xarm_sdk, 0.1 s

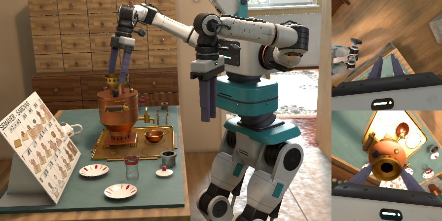R 531 -198 292, 26 0 -96, 1 100 0, 101. L 530 433 286, 0 0 -100, 87 50 0, 31. Base. Camera 1266 1472 675, -48 -83 -28, -86 51 -4
right.set_servo_cartesian([530.9, -197.9, 292.5, 180.0, 15.3, 179.3])
right.set_gripper_position(673)
left.set_servo_cartesian([529.8, 433.2, 285.7, 179.7, 0.0, 119.8])
left.set_gripper_position(208)
base.move(0.0, 0.0, 0.0)

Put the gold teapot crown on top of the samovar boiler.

right.set_servo_cartesian([531.0, -197.9, 291.5, 180.0, 15.2, 179.3])
right.set_gripper_position(756)
left.set_servo_cartesian([530.0, 433.2, 285.7, 179.7, 0.0, 119.8])
